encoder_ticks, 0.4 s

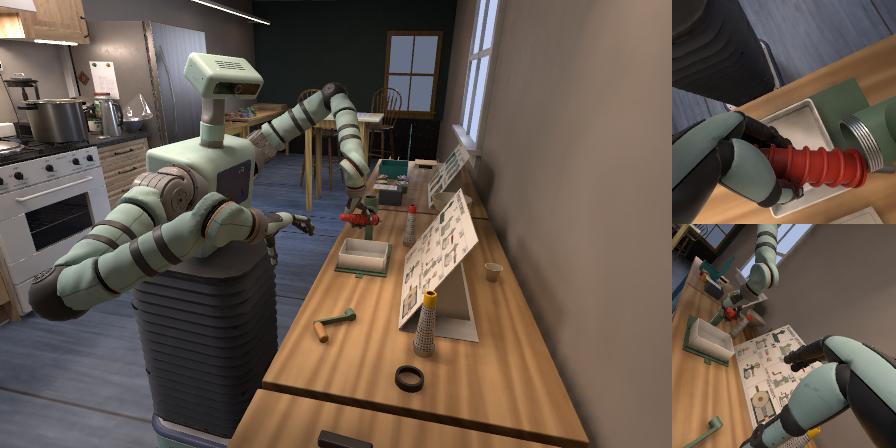R joints 6 74 23 125 137 -68 -10, 394 -266 257, 19 44 -88, 46 75 47, 81, tips 13 -10 103, 18 89 104, 3 90 105. L joints 133 50 -129 114 -87 66 76, 465 187 149, 58 39 -71, 70 21 69, 16, tips 7 -23 105, 21 -55 107, 5 -49 105. Torso joints 213. Base. Camera 673 -933 598, -24 89 -37, 96 27 2
2116,2885,2312,3472,3611,1275,1940,81,13,-10,103,18,89,104,3,90,105,3562,2622,581,3343,1053,2798,2910,16,7,-23,105,21,-55,107,5,-49,105,213,0,0,2048

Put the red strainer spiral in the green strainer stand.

2118,2886,2308,3475,3607,1278,1942,81,13,-10,103,18,89,104,3,90,105,3534,2692,591,3360,1000,2837,2876,8,15,-33,103,19,-48,105,5,-47,104,214,0,0,2048
